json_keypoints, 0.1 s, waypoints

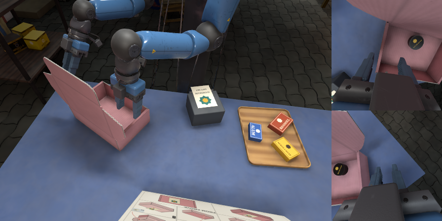R 502 -217 135, 62 0 -79, 0 -100 0, 26. L 505 103 135, 15 0 -99, 6 -100 1, 59. Base. Camera 770 442 638, -52 -37 -77, -60 80 2
{"right": {"points": [427.7, -217.1, 229.5, 501.7, -194.1, 135.0, 501.6, -240.4, 134.9]}, "left": {"points": [487.4, 102.9, 254.0, 507.1, 63.0, 135.7, 502.7, 142.3, 134.8]}, "base": [0.0, 0.0, 0.000]}

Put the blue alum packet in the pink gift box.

{"right": {"points": [427.9, -217.5, 229.6, 501.9, -194.6, 135.0, 501.7, -240.9, 135.0]}, "left": {"points": [446.6, 208.1, 244.1, 466.5, 169.2, 125.5, 459.7, 248.3, 125.0]}, "base": [-0.4, -0.2, 0.000]}
